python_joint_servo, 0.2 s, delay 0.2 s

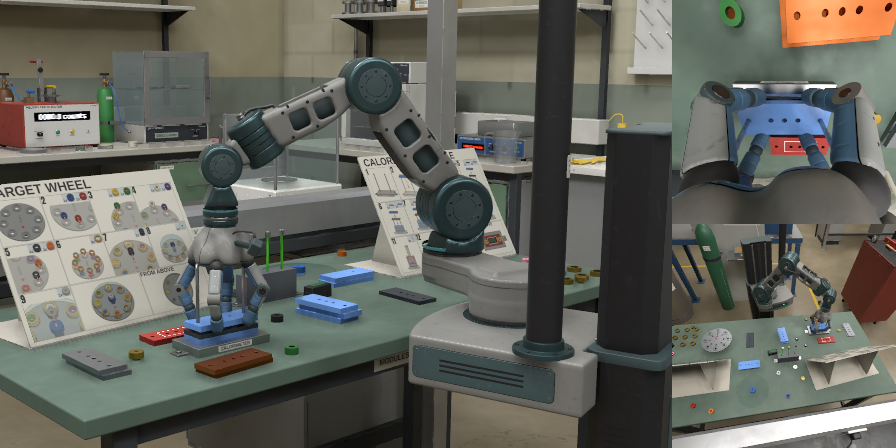R joints 27 -73 29 95 0 55 16, 495 225 911, 0 0 -100, 86 51 0, 70, tips 0 -44 156, 44 0 157, 0 45 157, -45 0 157. Torso joints 582. Base. Camera -549 1473 1342, 54 -83 -16, -84 -55 1
arm.servo_j([0.476, -1.282, 0.509, 1.662, -0.003, 0.968, 0.274])
arm.gripper.move(0.070)
arm.move_thumb(0.000, -0.044, 0.156)
arm.move_index(0.044, 0.000, 0.157)
arm.move_middle(0.000, 0.045, 0.157)
arm.move_ring(-0.045, 0.000, 0.157)
torso.move(0.582)
base.move(0.000, 0.000, 0.000)

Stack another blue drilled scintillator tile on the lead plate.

arm.gripper.move(0.090)
arm.move_thumb(0.000, -0.057, 0.156)
arm.move_index(0.058, 0.000, 0.157)
arm.move_middle(0.000, 0.057, 0.157)
arm.move_ring(-0.057, 0.000, 0.157)
